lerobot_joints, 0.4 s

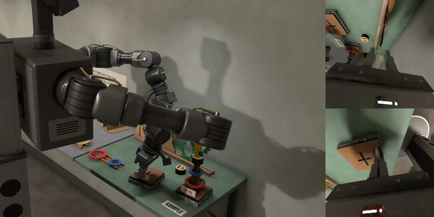R joints 74 34 -99 125 -67 -14 62, 350 -139 51, -12 27 -95, -91 -41 0, 3. L joints 79 17 -78 81 -66 -3 71, 598 3 167, 11 -52 -85, 98 20 1, 28. Torso joints 633. Base. Camera -345 -1138 817, 57 73 -37, 80 -59 6
{"right_j1.pos": 73.9, "right_j2.pos": 34.2, "right_j3.pos": -98.6, "right_j4.pos": 125.3, "right_j5.pos": -66.7, "right_j6.pos": -13.7, "right_j7.pos": 61.6, "right_grip.pos": 3, "left_j1.pos": 78.9, "left_j2.pos": 17.1, "left_j3.pos": -77.7, "left_j4.pos": 81.0, "left_j5.pos": -66.5, "left_j6.pos": -2.7, "left_j7.pos": 70.8, "left_grip.pos": 26, "t1.pos": 633.0, "forward.pos": 0.0, "left.pos": 0.0, "turn_left.pos": 0.0}

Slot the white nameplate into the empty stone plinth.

{"right_j1.pos": 73.4, "right_j2.pos": 34.0, "right_j3.pos": -98.8, "right_j4.pos": 124.3, "right_j5.pos": -66.6, "right_j6.pos": -13.6, "right_j7.pos": 60.8, "right_grip.pos": 0, "left_j1.pos": 78.8, "left_j2.pos": 17.0, "left_j3.pos": -77.7, "left_j4.pos": 80.9, "left_j5.pos": -66.5, "left_j6.pos": -2.6, "left_j7.pos": 70.7, "left_grip.pos": 26, "t1.pos": 633.0, "forward.pos": 0.1, "left.pos": 0.0, "turn_left.pos": 0.0}
